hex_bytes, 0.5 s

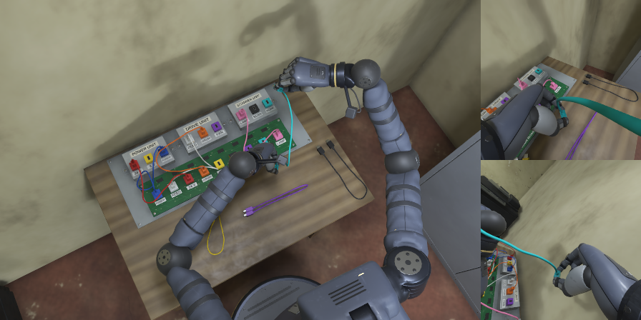R 139 1092 617, -58 80 14, -81 -59 -1, 3, tips 15 34 124, 16 59 125, 7 45 63, -10 43 56, -22 41 51. L 144 1334 478, 42 88 -21, -13 -17 -98, 3, tips 15 -34 124, 16 -59 125, 7 -45 63, -10 -42 56, -22 -42 51. Base. Camera 1489, 2 94 35, 100 -3 0

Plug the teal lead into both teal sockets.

6066AFA2D92C9F8BCCFFF80080080080080080080080080080080080080080080079673C7BF90484A650FFF8008008008008008008008008007FD7F27FD800800800800800800
